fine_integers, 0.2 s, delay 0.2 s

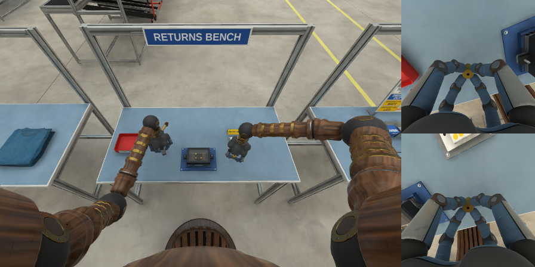R 583 -223 73, 1 4 -100, -93 -37 -2, 21, tips 0 -20 178, 20 -1 178, 0 20 178, -20 -1 178. L 629 245 74, -1 -3 -100, 39 -92 3, 21, tips 0 20 177, 20 0 178, 0 -20 177, -20 1 178. Base. Camera 109 -1 1024, 56 0 -83, -1 -100 0
58315,-22298,7347,-25730,17344,249,2066,0,-2005,17815,1980,-69,17766,-45,2020,17760,-2022,-56,17777,62897,24478,7374,30518,6126,-229,2075,0,2003,17739,2036,28,17771,18,-2031,17746,-1965,68,17755,0,0,0

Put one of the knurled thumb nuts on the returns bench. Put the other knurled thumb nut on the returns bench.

58343,-22930,4318,-25301,18173,-29,675,0,-1956,17762,1933,-70,17715,-44,1973,17712,-1925,-55,17728,63070,25110,4277,30850,5235,-59,624,0,1957,17694,1937,24,17722,13,-1983,17696,-1918,65,17708,6,1,2
